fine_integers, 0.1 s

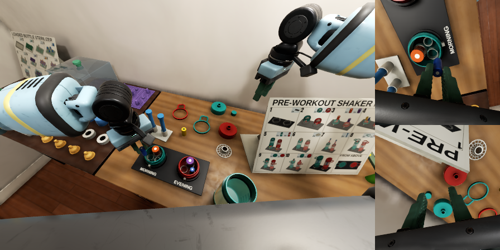R 540 -297 230, 0 0 -100, -53 85 0, 38. L 400 145 128, 0 0 -100, -59 81 0, 16. Base. Camera 176 -5 518, 63 -4 -77, -6 -100 0
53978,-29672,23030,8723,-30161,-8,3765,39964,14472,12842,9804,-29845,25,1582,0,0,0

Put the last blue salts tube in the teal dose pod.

53975,-29655,23023,8723,-30161,-12,3765,39867,11500,12538,8982,-30105,15,900,-8,-10,0
